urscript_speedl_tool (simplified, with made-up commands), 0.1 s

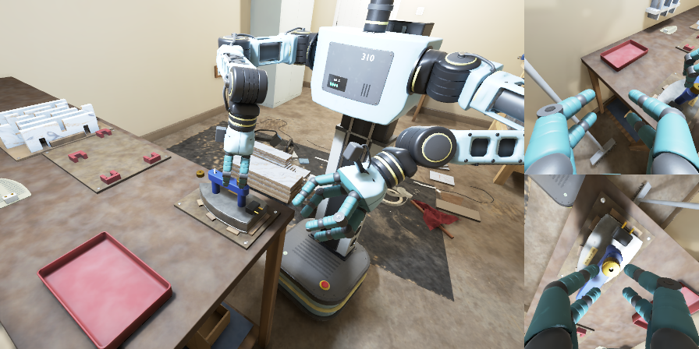R -48 361 512, -12 99 0, 2 0 -100, 31, tips 18 -24 131, 19 24 131, -19 23 131, -19 -24 131. L 102 312 328, -79 57 -21, -26 0 97, 44, tips 19 30 131, 19 -30 131, -19 -30 131, -19 30 131. Base. Camera 491, 3 57 82, 100 -5 0

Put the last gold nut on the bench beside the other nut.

right: speedl(in_tool([0.008, -0.030, -0.002, 0.27, 0.00, 2.02]), a=5)
right: rq_move(183)
right: set_thumb([0.000, 0.000, 0.000])
right: set_index([0.000, 0.000, 0.000])
right: set_middle([0.000, 0.000, 0.000])
right: set_ring([0.000, 0.000, 0.000])
left: speedl(in_tool([0.000, 0.000, 0.000, 0.00, 0.00, 0.00]), a=5)
left: rq_move(155)
left: set_thumb([0.000, 0.000, 0.000])
left: set_index([0.000, 0.000, 0.000])
left: set_middle([0.000, 0.000, 0.000])
left: set_ring([0.000, 0.000, 0.000])
set_base([0.000, 0.000, 0.00])
